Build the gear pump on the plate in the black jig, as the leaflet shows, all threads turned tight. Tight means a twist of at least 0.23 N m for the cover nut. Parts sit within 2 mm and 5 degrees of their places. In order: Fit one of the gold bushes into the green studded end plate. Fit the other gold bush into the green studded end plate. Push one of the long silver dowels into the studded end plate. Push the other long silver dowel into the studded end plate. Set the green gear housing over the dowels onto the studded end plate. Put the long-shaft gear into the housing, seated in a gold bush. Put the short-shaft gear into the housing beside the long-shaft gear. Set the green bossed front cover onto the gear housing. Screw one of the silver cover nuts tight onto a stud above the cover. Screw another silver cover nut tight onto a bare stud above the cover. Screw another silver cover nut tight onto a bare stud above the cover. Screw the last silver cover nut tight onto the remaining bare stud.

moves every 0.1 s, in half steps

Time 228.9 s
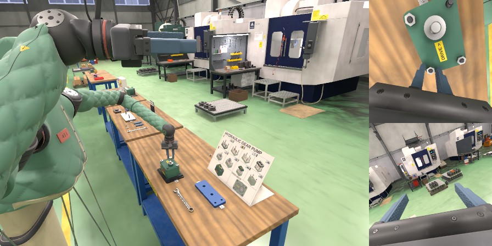C522 R500500355598507518517511402110e403577260 L464696568500600500400500500025e367598636

L498500502500386500500e505510497
L498498502500388500500
L498496500500388500500
L498498500500388500500
L498498500500386500500
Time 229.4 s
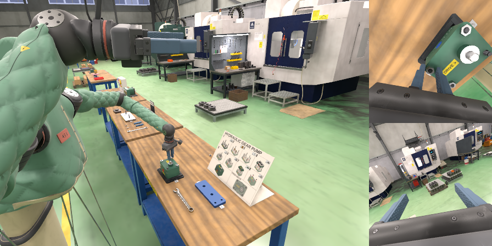C522 R500500355598507518517511402110e403577260 L464696568500600499447499415025e365601636

L498498502500386500500e505512495
L498498502500388500500
L498498502502386500500
L496498499500388500500
L498498500500388500500
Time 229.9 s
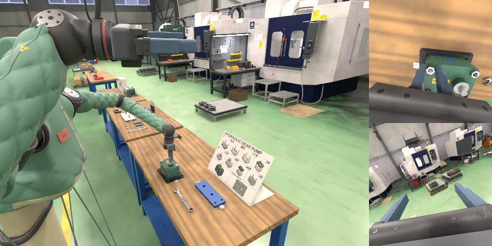C522 R500500355598507518517511402110e403577260 L464696568500600500544500410025e364603635

L498498500500386500500e505512495
L498498500500388500500
L498498500500388500500
L498500500500388500500
L500498500500388500500e505514495
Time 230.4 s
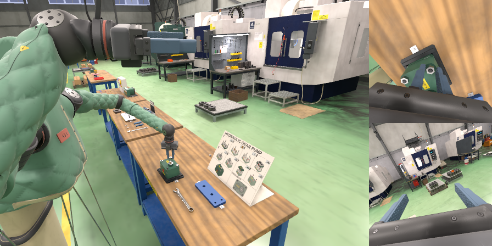C522 R500500355598507518517511402110e403577260 L464696568500600500599500490025e362606635

L498498502500422500500
L498496502500464500500
hold
hold
L498498500500502500488
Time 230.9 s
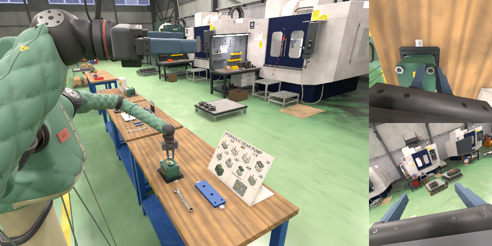C522 R500500355598507518517511402110e403577260 L464696568500600500597500525025e362606635

hold
hold
hold
L498498502500502500500
L498498502500524500500
L498498502500556500500
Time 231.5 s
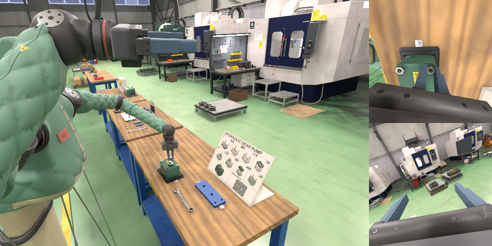C522 R500500355598507518517511402110e403577260 L464696568500600500598500518017e362606635

L498498502500584500500
L498498500500604500500
L498498500500612498500
L498498500500616498500e516490499
L498498500500616500500
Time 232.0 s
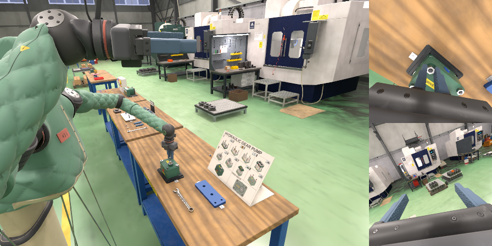C522 R500500355598507518517511402110e403577260 L464696568500600500575500434017e364604635

L500498500500616500500
L500498500500616500500
L500498500500618498500
L500498500498618498500e515490499
L500498500498618500500
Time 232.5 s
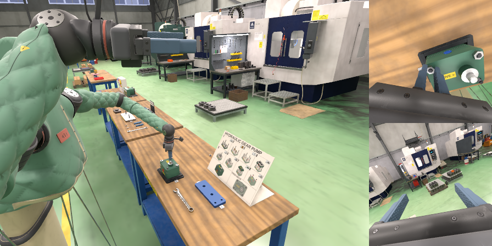C522 R500500355598507518517511402110e403577260 L464697568500600500481500402017e365602636

L500498500500618500500
L500498500500616500500
L498498498498616500500
L498498498498616500500
L498498498498618500500e515490499
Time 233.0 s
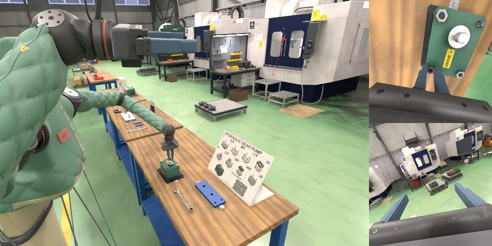C522 R500500355598507518517511402110e403577260 L464697568499600500405500468017e366599636

L498498498498616500500
L498498498498616500500
L498498498498618500500
L498498498498616500500
L498498498498616500500e515492499
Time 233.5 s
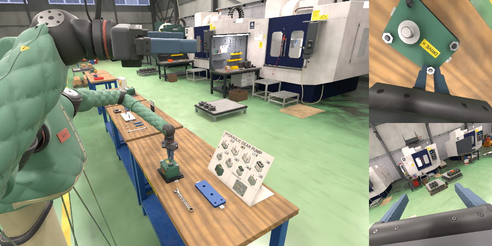C522 R500500355598507518517511402110e403577260 L464697568500600500424500565017e368597636

L498498500500618500500
L498498500500616500500
L498498500500618500500
L498498500498616500500
L498498500498578500500e513496497
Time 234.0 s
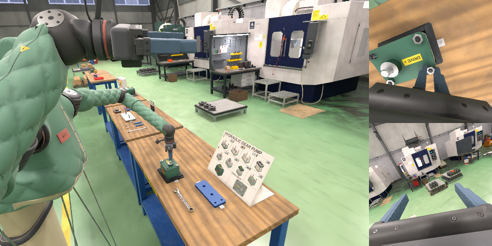C522 R500500355598507518517511402110e403577260 L464697568500600500520500598017e369595636

L498498500500534500500
hold
hold
L498496500500496500510
L496496499500486500508
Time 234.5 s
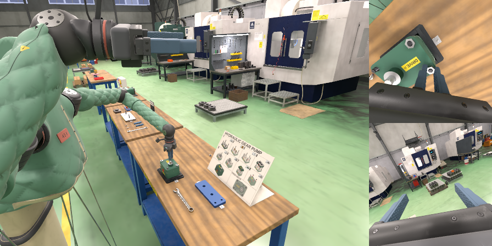C522 R500500355598507518517511402110e403577260 L464697568499600500533500594017e369594636

L496496499500460498500
L498498502500432498500
L498498502500408500500
L498498502500394500500e507508497
L498498500500388500500
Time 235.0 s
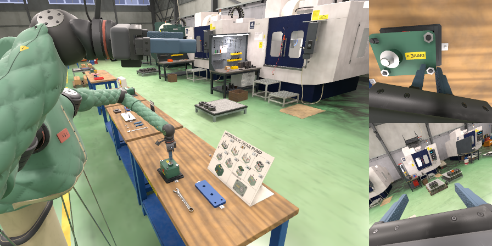C522 R500500355598507518517511402110e403577260 L464697568500600500471500596025e368595636

L500498500500386500500
L498498500500388500500
L496498501500388500500
L498498502500388498500e503510496
L498498502500388500500
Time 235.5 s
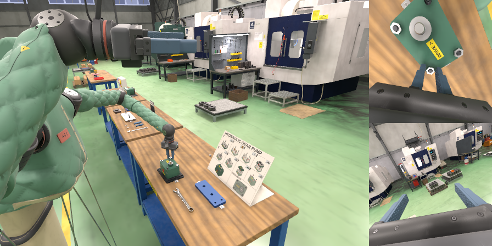C522 R500500355598507518517511402110e403577260 L464697568500600500404500527025e367598636

L500496500500386500500
L498498500500388500500
L498500500500388498500
L498498500500388498500e503512496
L498498500500388500500
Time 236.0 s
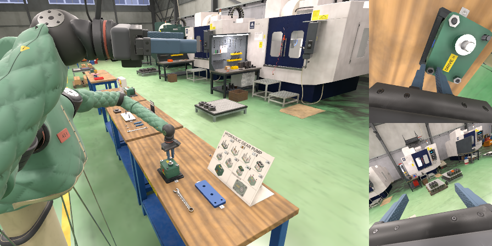C522 R500500355598507518517511402110e403577260 L464697568500600500426500432025e366600636

L498496502500386500500
L496498501500384500500e503512496
L496498501500388500500
L498498500500388500500
L498498500500390500500
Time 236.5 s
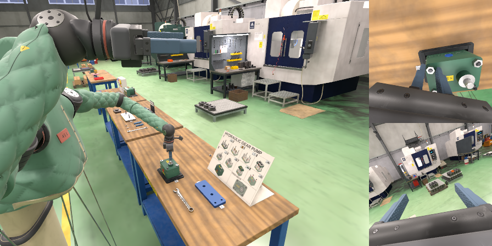C522 R500500355598507518517511402110e403577260 L464697568500600500519500402025e364603636

L498498500500388500500e505512495
L498498500500388500500
L498498500500384500500
L498498502500386500500
L498498502500386500500
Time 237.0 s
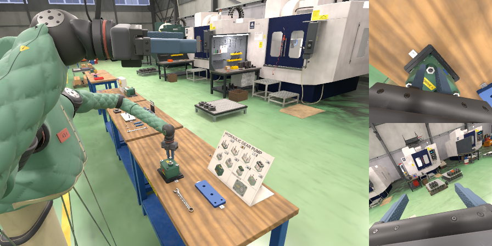C522 R500500355598507518517511402110e403577260 L464697568500600500593500464025e363605635

L500498500500390500500e505514495
L498498500500424500500
L498498500500466500500
L498498502
hold
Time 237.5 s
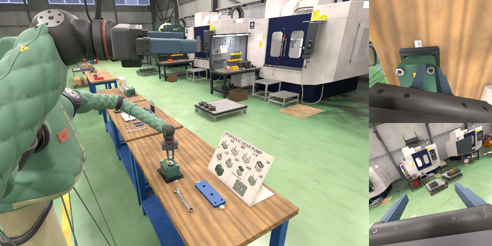C522 R500500355598507518517511402110e403577260 L464697568500600499598500519025e362607635

hold
hold
L498498500500500500475
hold
hold
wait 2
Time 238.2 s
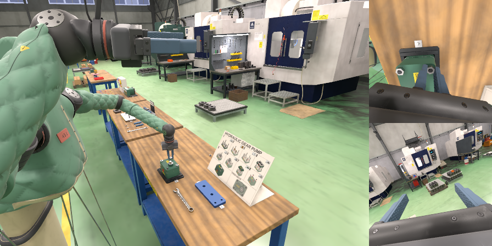C522 R500500355598507518517511402110e403577260 L464697568500600499598500518016e362607635

hold
L498498500500512500500
L498498500500542500500
L498498500500572500500
L498498500500598500500
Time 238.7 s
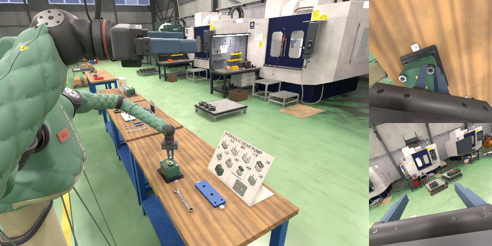C522 R500500355598507518517511402110e403577260 L464697568500600500599500483016e363606635

L498498500500610498500e515492499
L498498500500616498500
L498498500500618500500
L498498500500618500500
L498498500500616500500
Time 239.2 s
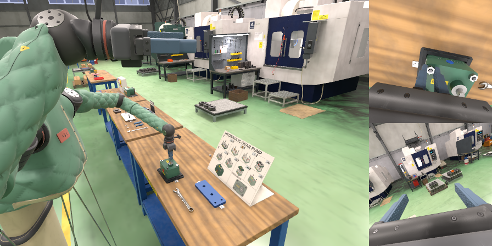C522 R500500355598507518517511402110e403577260 L464697568500600500535500406016e364603635

L498498500500614500500e516490499
L498498500500618500500
L498498500498616500500
L498498500498616500500
L498498498498616500500
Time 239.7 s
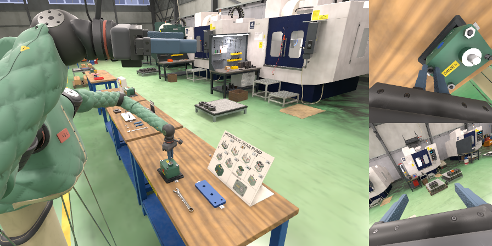C522 R500500355598507518517511402110e403577260 L464697568500600500436500423016e366601636

L498498498500616500500e515492499
L498498498498616500500
L498498498498614500500
L498498498498614500500
L498498498500608500500
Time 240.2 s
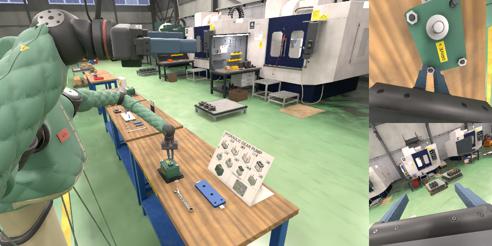C522 R500500355598507518517511402110e403577260 L464697568500600500401500515016e367598636

L498498498500588500500
L498498498498570500500e513494499
L498498498498560500500
L498498498498558500500
L496498497500558500500
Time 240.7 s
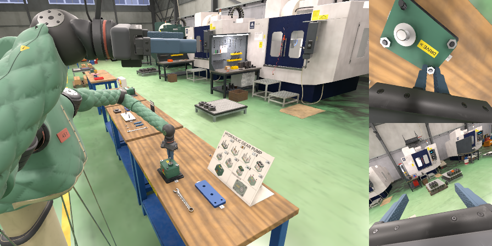C522 R500500355598507518517511402110e403577260 L464697568500600500427500569016e368597636

L496498497500550500500
L496498497498530500500
L498498498498512500500
hold
hold
L498498500500500500500
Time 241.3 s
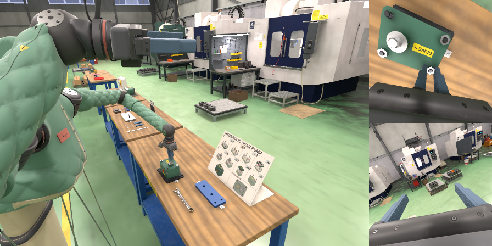C522 R500500355598507518517511402110e403577260 L464697568500600500440500580016e368596636

hold
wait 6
L498498500500500500510
L498498500500500500509
hold
hold
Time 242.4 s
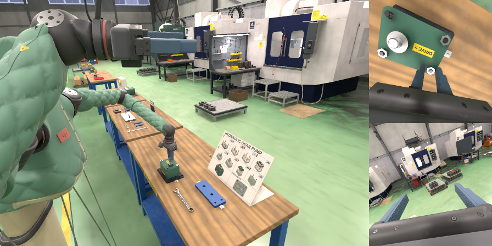C522 R500500355598507518517511402110e403577260 L464697568499600500440499580025e368596636

L498496502
L498488502
L500478500
L509476504498488498500
L522480511498472498500
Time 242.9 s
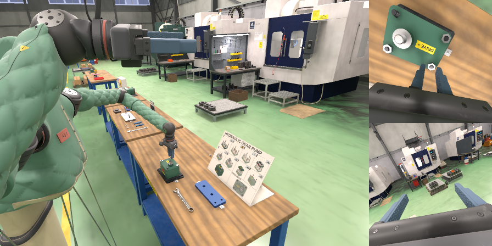C522 R500500355598507518517511402110e403577260 L466693568500600500435500576025e368595637

L539486520500450500500
L552492527500434502500
L561494531500422500500
L565498532500418500500
L567498532500416500500e544516483
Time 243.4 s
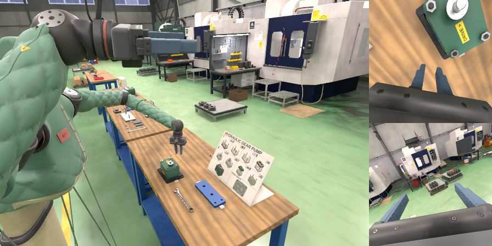C522 R500500355598507518517511402110e403577260 L481692576499600499403500523025e374598634

L567500532500416500500
L565500532502416498500
L565504532502416498500
L565504532500418498500
L567504532500416498500
